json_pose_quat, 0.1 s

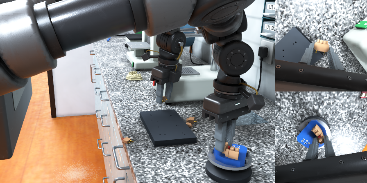R 575 -95 81, 0 0 -100, -92 -39 0, 16. L 548 303 57, -5 15 -99, 82 58 4, 37. Camera 246 -691 429, 20 93 -32, 98 -21 0
{"right": {"position": [0.575, -0.095, 0.081], "rotation": [0.002, 0.834, -0.552, 0.000], "gripper": 0.016}, "left": {"position": [0.548, 0.303, 0.057], "rotation": [0.056, -0.457, -0.886, -0.053], "gripper": 0.037}}

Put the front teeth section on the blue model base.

{"right": {"position": [0.575, -0.094, 0.076], "gripper": 0.000}, "left": {"position": [0.538, 0.251, 0.067], "rotation": [0.025, -0.277, -0.960, 0.007], "gripper": 0.000}}
